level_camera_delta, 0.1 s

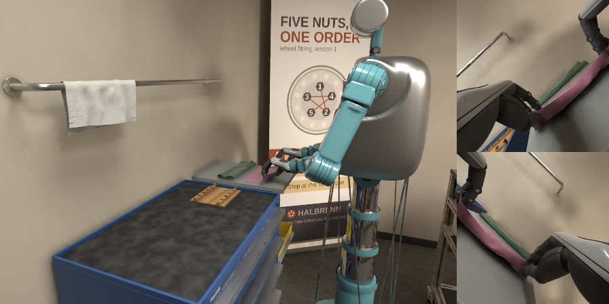R 254 447 1497, -60 77 23, -72 -64 27, 0, tips 17 41 123, 21 53 126, 4 47 124. L 171 446 1311, -56 77 30, 68 64 -37, 0, tips 17 -43 122, 26 -53 124, 4 -50 123. Base. Camera 1439, 0 24 97, 100 1 0

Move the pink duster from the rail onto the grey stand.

R509504496501500503500t502524489i498480491m500494496 L509504496501500503501t502479490i494515493m500504498 B500500500
